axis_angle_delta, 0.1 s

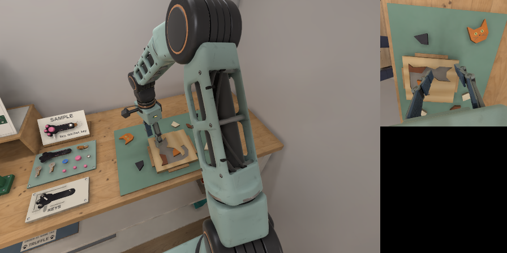R 531 64 77, -1 0 -100, 94 33 -1, 67. Base. Camera -4 105 654, 66 -26 -71, -37 -93 0

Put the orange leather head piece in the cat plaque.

position: 3.8 4.5 0.0; rotation: -0.02 -0.07 1.00 3.3
base: 0.0 0.0 0.0
